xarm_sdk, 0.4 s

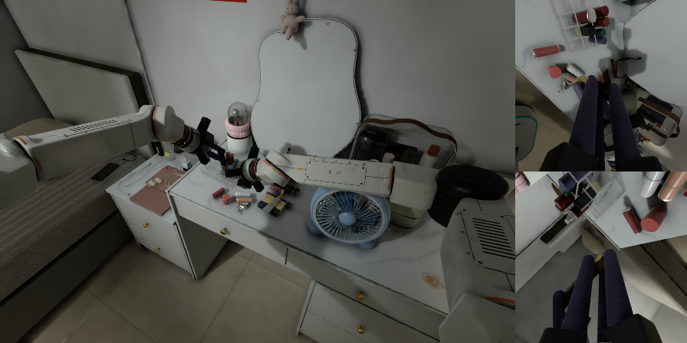R 770 -114 135, 71 45 -54, -38 -39 -84, 19. L 782 -95 199, 29 -60 -75, 51 -56 65, 19. Camera 138 -26 680, 73 -22 -65, -29 -96 0
right.set_servo_cartesian([769.5, -113.9, 135.2, -122.8, -6.3, -53.9])
right.set_gripper_position(138)
left.set_servo_cartesian([781.7, -95.3, 199.0, 139.1, 8.1, 35.3])
left.set_gripper_position(140)

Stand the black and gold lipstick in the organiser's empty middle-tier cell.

right.set_servo_cartesian([769.9, -112.9, 139.6, -122.3, -6.5, -53.8])
right.set_gripper_position(0)
left.set_servo_cartesian([780.3, -96.6, 190.3, 139.4, 8.1, 35.3])
left.set_gripper_position(0)
